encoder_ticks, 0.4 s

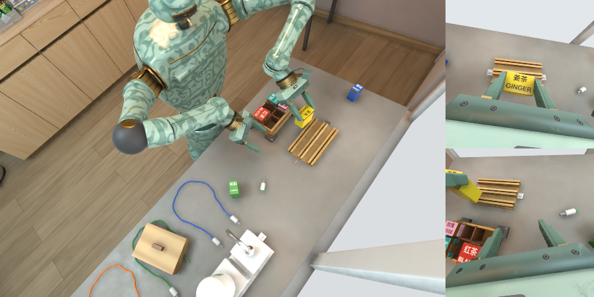R joints 136 36 -127 131 -148 58 77, 532 -97 101, 61 28 -74, 40 -92 -2, 76. L joints 128 27 -113 114 -148 77 72, 609 74 140, 72 -9 -69, -12 -99 0, 56. Torso joints 194. Base. Camera 792 -409 870, -40 23 -89, 74 65 -17
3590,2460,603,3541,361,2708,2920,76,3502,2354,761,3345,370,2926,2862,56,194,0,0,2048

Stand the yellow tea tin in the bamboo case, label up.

3534,2758,636,3513,553,2543,2468,76,3572,2220,796,3458,375,3128,3015,48,195,0,0,2048
